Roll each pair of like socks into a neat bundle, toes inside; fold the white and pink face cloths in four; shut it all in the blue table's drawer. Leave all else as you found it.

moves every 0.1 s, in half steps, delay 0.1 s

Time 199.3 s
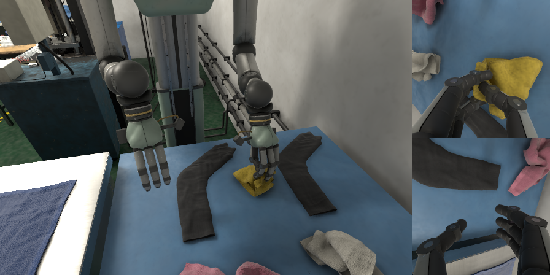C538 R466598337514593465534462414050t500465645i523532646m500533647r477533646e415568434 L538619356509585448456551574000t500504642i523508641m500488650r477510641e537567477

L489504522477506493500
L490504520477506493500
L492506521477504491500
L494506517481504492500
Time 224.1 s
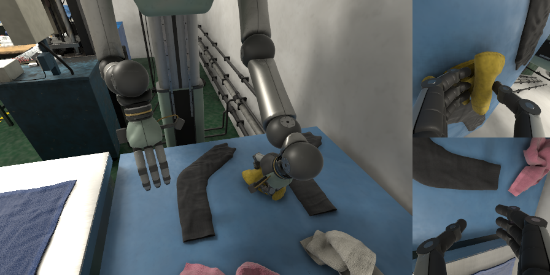C538 R466598337514593465534462414050t500465645i523532646m500533647r477533646e415568434 L539623359490583554450449570041t500530645i523471647m500472646r477471646e535551415

L505500495478500495500m500494500
L506500493480500496500
L506500493480500496500
L507500495480500496500m500499500
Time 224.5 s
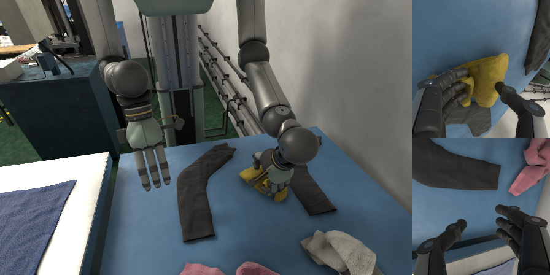C538 R466598337514593465534462414050t500465645i523532646m500533647r477533646e415568434 L540623357493591541449462577050t500533645i523470647m500466646r477469646e535556423

L507500495480500498500
L506500493482502498500m500503500
L506500493484500497500
L506500493484500497500m500504500
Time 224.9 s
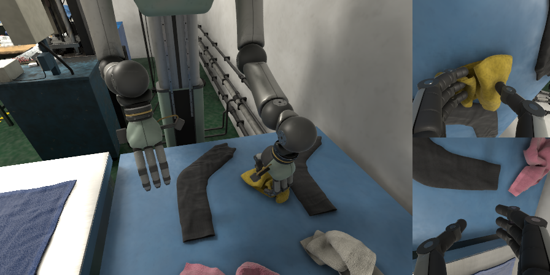C538 R466598337514593465534462414050t500465645i523532646m500533647r477533646e415568434 L542624355495596527448474582050t500533645i523469647m500466646r477469646e535559429

L506500493486500497500
L503500495490500498500
L502494498
L500478500
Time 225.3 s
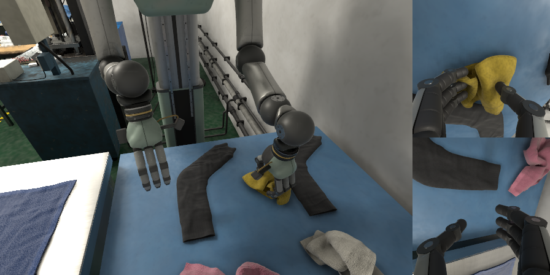C538 R466598337514593465534462414050t500465645i523532646m500533647r477533646e415568434 L543624353497598519448482583047t500533645i523469647m500469646r477469646e534560432

L500468502496500499500
L496470507484500497500
L495476513476500497500
L495478515472500496500
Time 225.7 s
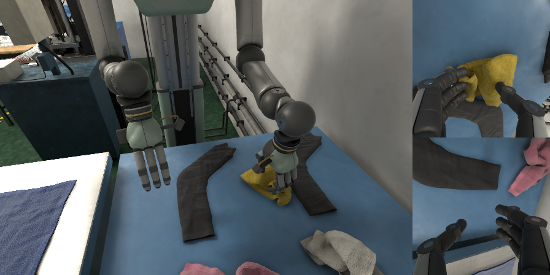C538 R466598336514593465534462414050t500465645i523532646m500533647r477533646e415568434 L543619353498599512448489584047t500533645i523469647m500469646r477469646e534563439

L493482515470500496500
L491488514471500494500
L490492516471500494500
L490494518468500495500
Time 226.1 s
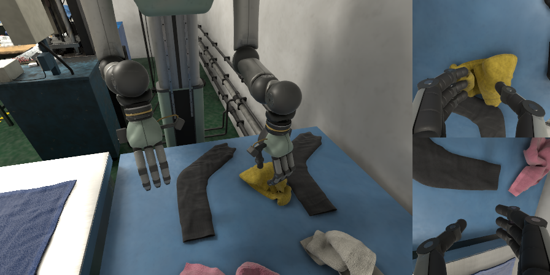C538 R466598337514593465534462414050t500465645i523532646m500533647r477533646e415568434 L541615356502599490448510585047t500533645i523469647m500469646r477469646e533567453

L490496520468500495500
L490496520471500494500
L490496518475500495500
L496498511484500497500
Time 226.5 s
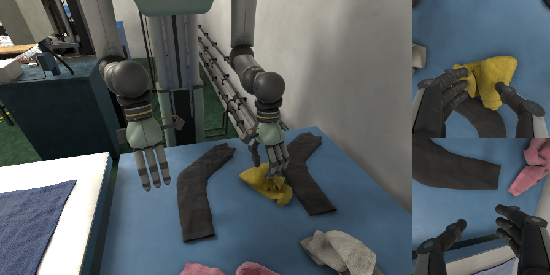C538 R466598337514593465534462414050t500465645i523532646m500533647r477533646e415568434 L539614359506595468448530580047t500533645i523469647m500469646r477469646e532568469

hold
hold
hold
hold
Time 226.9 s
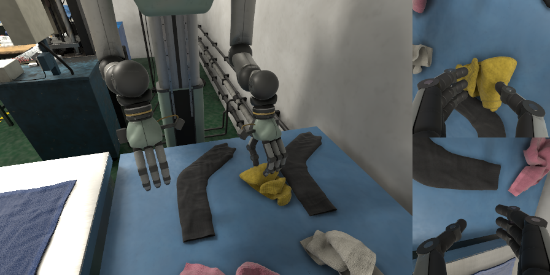C538 R466598337514593465534462414050t500465645i523532646m500533647r477533646e415568434 L539614360506593464448534579047t500533645i523469647m500469646r477469646e532568471

hold
hold
hold
hold
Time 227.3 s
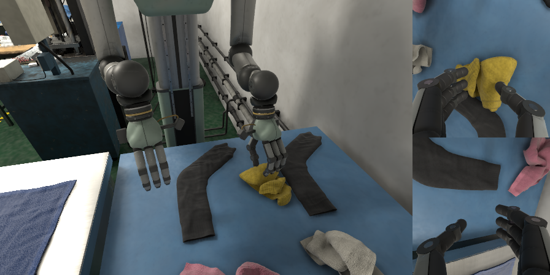C538 R466598337514593465534462414050t500465645i523532646m500533647r477533646e415568434 L539614360506593464449534579047t500533645i523469647m500469646r477469646e532568471

L498498502
hold
L500498502
hold
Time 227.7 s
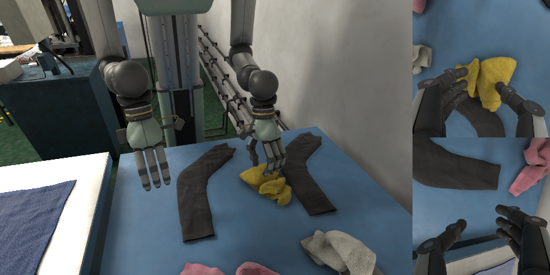C538 R466598337514593465534462414050t500465645i523532646m500533647r477533646e415568434 L539614360506593464449534579047t500533645i523469647m500469646r477469646e532568471

L499500506496502499500t500497500i500503500m500502500r500503500
L496506518486502497500t500496499i500503499r500502500
L494510527480502496500t500499500i500501500m500500501r500501500
L495512532477502495500t500498500i500501500m500501500
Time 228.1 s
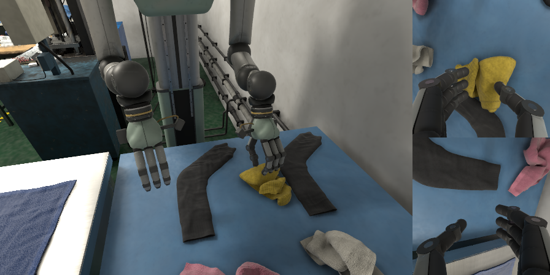C538 R466598337514593465534462414050t500465645i523532646m500533647r477533646e415568434 L538616363507590457450541576043t500531645i523472646m500470646r477471646e530568478

L496512530477504495500t500492498i500504499m500504499r500504499
L494514529477504495500t500499500i500501500m500501500r500501500
L494514527477502495500m500501500
L494512527477502493500
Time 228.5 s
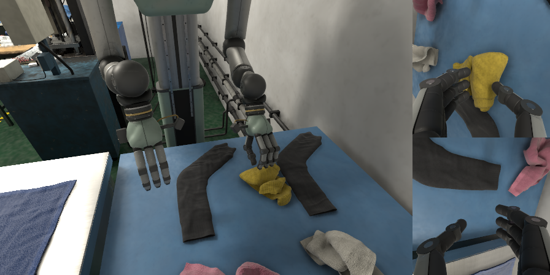C538 R466598337514593465534462414050t500465645i523532646m500533647r477533646e415568434 L537618368510581442454555569039t500528644i523473646m500472646r477472646e526565492

L497514526481502494500
L499518516486502497500i500499500
L501522504492502498500
L503524496496500499500
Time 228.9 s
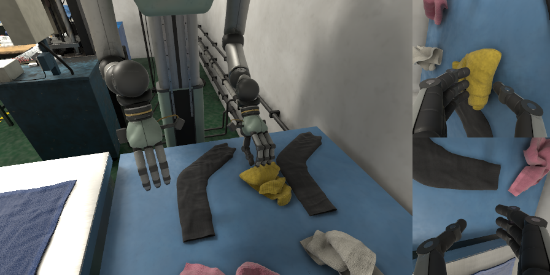C538 R466598337514593465534462414050t500465645i523532646m500533647r477533646e415568434 L537622371511574433457564563040t500529645i523472647m500472646r477472646e527562499

L503520495
L503510496
hold
L500500502
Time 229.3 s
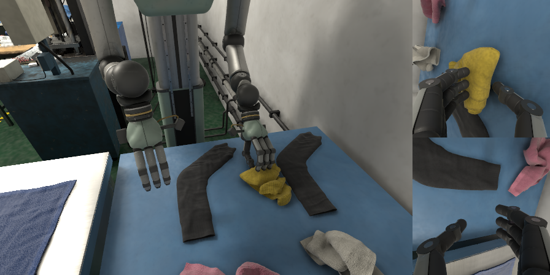C538 R466598337514593465534462414050t500465645i523532646m500533647r477533646e415568434 L538625370511573433456564563040t500529645i523472647m500472646r477472646e527563498

hold
hold
L500500500498500500500t500498500i500503500m500503500r500502500
L500502498496500499500t500495500i500506500m500506500r500506500
L502502498494500499500t500491500i500509500m500509500r500509500
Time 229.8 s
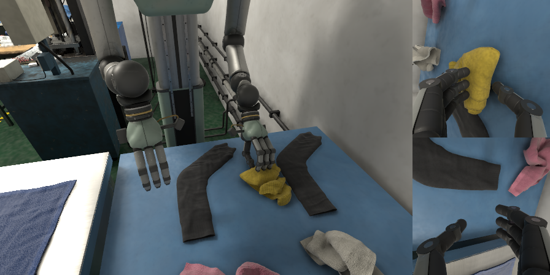C538 R466598337514593465534462414050t500465645i523532646m500533647r477533646e415568434 L538625370511572432456565562036t500527644i523474647m500474646r477474646e527563498

L502502498494500499500t500489500i500511500m500511500r500511500
L502502498492500498500t500497500i500501500m500501500r500501500
L503502496492500498500t500491498i500505499m500505499r500505499
L502502498490500498500t500483493i500510497m500510497r500510497
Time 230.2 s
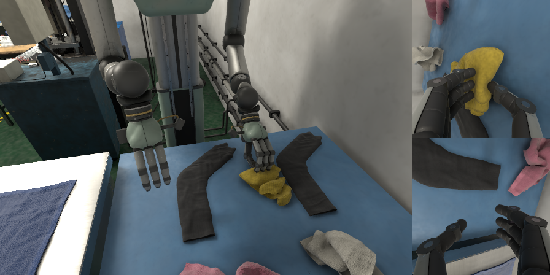C538 R466598337514593465534462414050t500465645i523532646m500533647r477533646e415568434 L539626369512569428457569559022t500519644i523481647m500480646r477480646e527563498

L502500498490502498500t500477489i500514495m500514495r500514495
L500502498488502499500t500481491i500512496m500512496r500512496
L501504496486500499500t500485493i500508497m500511496r500510497
L502504498484498497500m500511497
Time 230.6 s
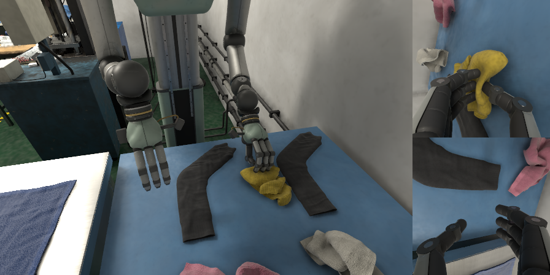C538 R466598337514593465534462414050t500465645i523532646m500533647r477533646e415568434 L539626368513562422458574552006t500509641i523490644m500485645r477488644e528562499

L502504500484500497500i500506498
L500502500488500498500
Lt500487494
Lt500488494i500506498
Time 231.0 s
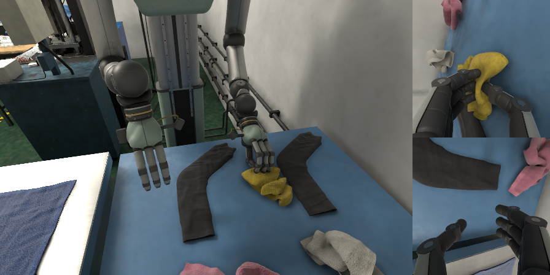C538 R466598337514593465534462414050t500465645i523532646m500533647r477533646e415568434 L539627368514555418460579546007t500509641i523491644m500485646r477488645e528562500

Lt500489495i500505499m500511497r500507498
Lt500490496m500510497
Li500504499r500506498
L500498502502500502500t500492497i500503499m500509497r500506498
L500494500512500502500t500493497m500508497
L501488496522500503500t500494498i500502500m500507498r500504499
L499484496527500506500t500495498
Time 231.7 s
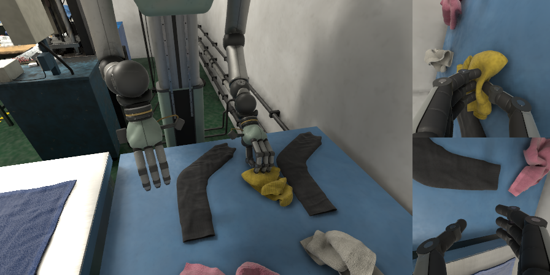C538 R466598337514593465534462414050t500465645i523532646m500533647r477533646e415568434 L539626367513560421459576551007t500510642i523491645m500485646r477488645e528562498

L499482496529500506500t500496499i500501500m500506499
L501482496529500506500t500497499r500503499
L500482498528500504500t500498500i500501500m500505499r500502500
L499484496528500504500t500499500i500499500m500504499r500501500
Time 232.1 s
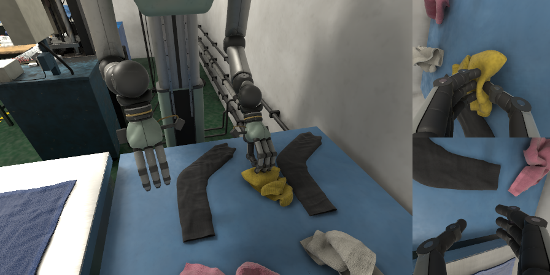C538 R466598337514593465534462414050t500465645i523532646m500533647r477533646e415568434 L539623367511576436456561565008t500511643i523490646m500486647r477489646e528565492

L499486496527500506500t500499500m500503499
L501488496529500506500t500499500r500501500
L499490496530500504500t500499500
L499490494528500504500t500499500m500502499
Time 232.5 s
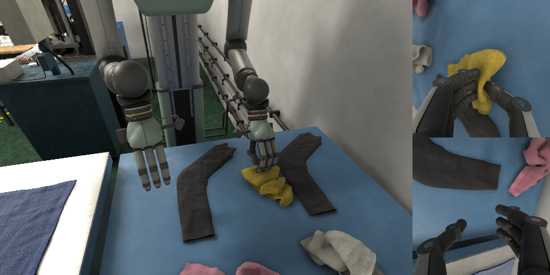C538 R466598337514593465534462414050t500465645i523532646m500533647r477533646e415568434 L539621366507588454454544577009t500513644i523489646m500486647r477488646e529567482

L501490496528500504500t500500499r500500501
L499490496529500506500t500500499i500500501
L499492496529500506500
L497492495528500504500t500499500
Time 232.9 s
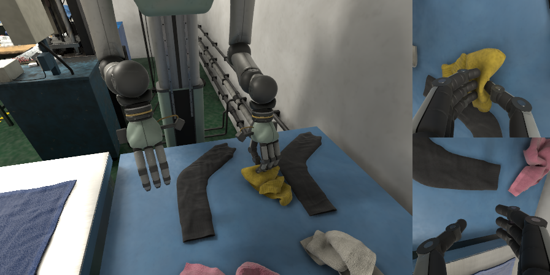C538 R466598337514593465534462414050t500465645i523532646m500533647r477533646e415568434 L539619365504596473453525584010t500514644i523489646m500487647r477488647e531568469

L496496497528498504500r500500499
L498496498528498504500
L498496498527500506500m500501500
L498496498527500506500i500499500
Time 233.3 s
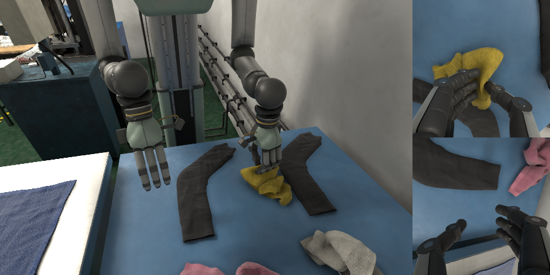C538 R466598337514593465534462414050t500465645i523532646m500533647r477533646e415568434 L539619364501600494452506587009t500514645i523489647m500487646r477488646e532568456

L498498498528498504500t500501500i500498500m500499500r500499500
L498498498530498504500m500499500
L497498495529498506500
L499500496527498506500
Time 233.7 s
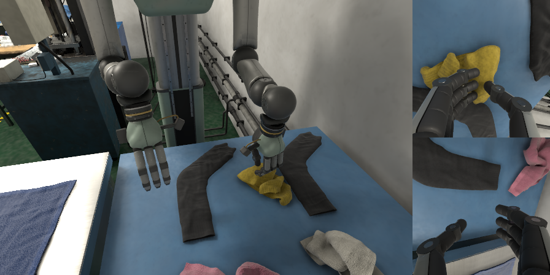C538 R466598337514593465534462414050t500465645i523532646m500533647r477533646e415568434 L538619364497599516451485586009t500514645i523488647m500487646r477487646e533565443

L501504496528500504500
L503506495528500504500
L502506492528498504500
L501506494526498503500
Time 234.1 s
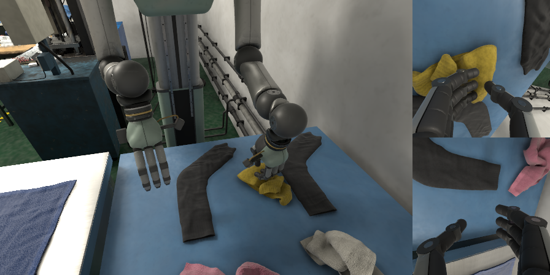C538 R466598337514593465534462414050t500465645i523532646m500533647r477533646e415568434 L538620363493593536451465580010t500514645i523487647m500487646r477487646e534560430

L501510494526498503500
L504512493528498504500
L504510493528500504500
L504512493522500503500
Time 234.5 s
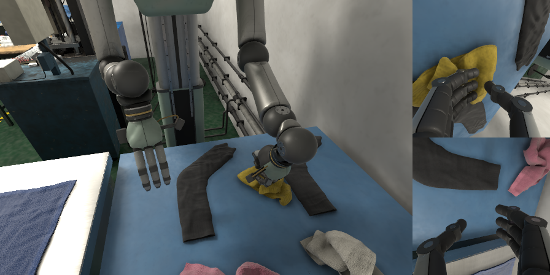C538 R466598337514593465534462414050t500465645i523532646m500533647r477533646e415568434 L539622361490583555451448570010t500514645i523487647m500487646r477487646e535550414

L501514494516498501500
L500512498514498501500e515420421
Li500499500
L499500506502500500500
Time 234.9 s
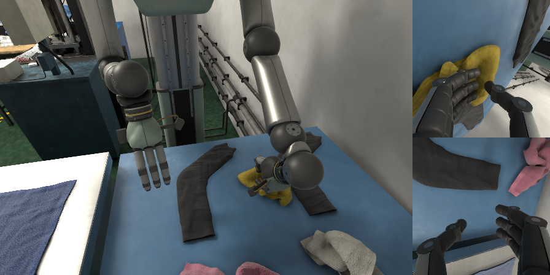C538 R466598337514593465534462414050t500465645i523532646m500533647r477533646e415568434 L539624360489575565452438562009t500514645i523489646m500488646r477487646e537537401

Li500497501m500498501
L501500506i500496501
hold
Li500495501m500497501
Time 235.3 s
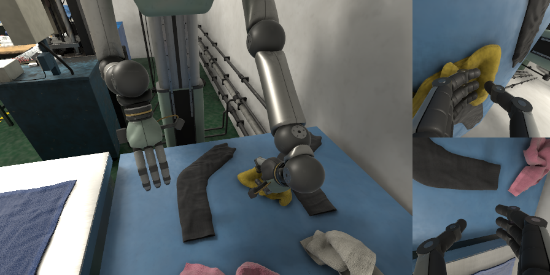C538 R466598337514593465534462414050t500465645i523532646m500533647r477533646e415568434 L539624359489575565452438562008t500514645i523489646m500489646r477487646e537536400

Lt500502501i500494502m500495502r500498501
L501498506496500501500t500505500i500489502m500491502r500495500
L500494510489502502500t500508500i500484501m500486501r500492500
L499494514485504501500t500511500i500480501m500481501r500489500
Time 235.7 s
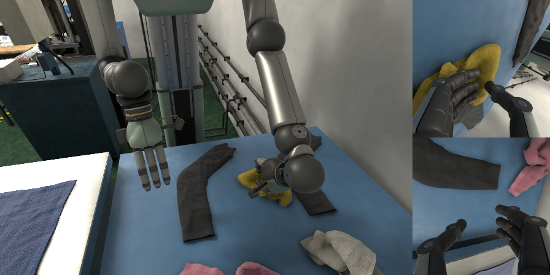C538 R466598337514593465534462414050t500465645i523532646m500533647r477533646e415568434 L539624359488576564452439564013t500517645i523486646m500486647r477485646e536543406

L497492514484506501500t500512500i500477500m500478500r500488500
L498492512484506501500t500513500i500476500m500476500r500487501
L498494510484502499500t500513500i500476499m500476498r500488500
L498494510488500498500t500510500i500479499m500479498r500490500
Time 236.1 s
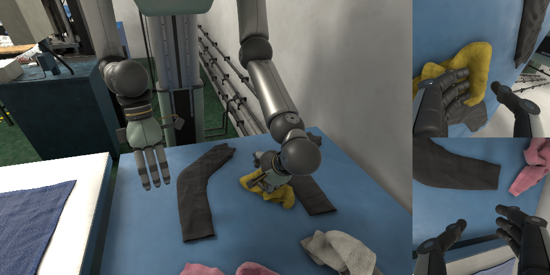C538 R465598337514593465534462414050t500465645i523532646m500533647r477533646e415568434 L539622360490584554455448573045t500529645i523466646m500467646r477472647e534553418

L498496510494500499500i500484499r500492500
L498498510i500490500
L498500510498500500500i500495501m500494501r500497500
L498500512494500499500i500499501m500498502
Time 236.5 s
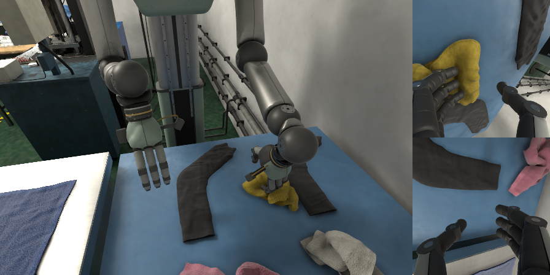C538 R466598337514593465534462414050t500465645i523532646m500533647r477533646e415568434 L538621361491586550454452575066t500537645i523453645m500454644r477462647e533555422

L497500514490500498500i500502501m500500502
L497500516486500499500i500504501m500503502r500502500
L495500515486500499500i500506501m500505501
L495500513488500498500i500507501m500506501
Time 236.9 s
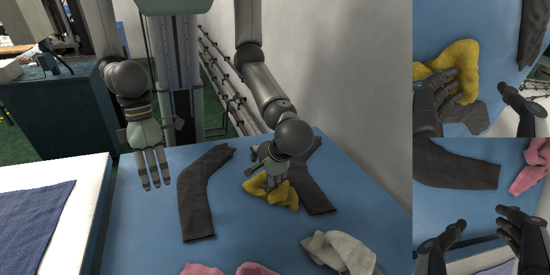C538 R466598337514593465534462414050t500465645i523532646m500533647r477533646e415568434 L538621362492591541454460579065t500537645i523455646m500455647r477462647e532560429

L496498511490500498500i500507501m500506500
L496498511490500498500i500507500m500506500r500501500
L496498511490502498500m500505500
L496498509490502498500
